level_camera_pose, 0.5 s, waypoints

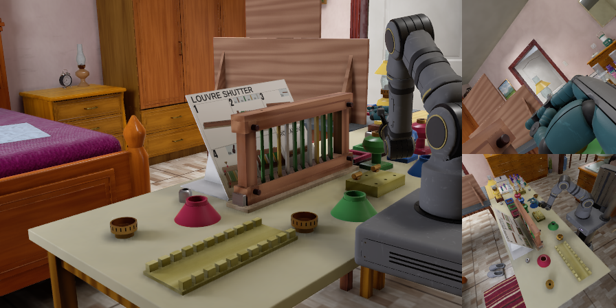R 396 271 1517, -57 -11 81, 81 -26 53, 0, tips 17 37 68, 15 39 104, 5 36 62. Base. Camera 479, -1 25 97, 100 3 0
R599568629443489581581474553000t500500500i500500500m500500500 B500500500

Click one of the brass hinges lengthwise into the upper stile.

R599568629443489581581474553079t496455536i504549500m500549543 B500500501
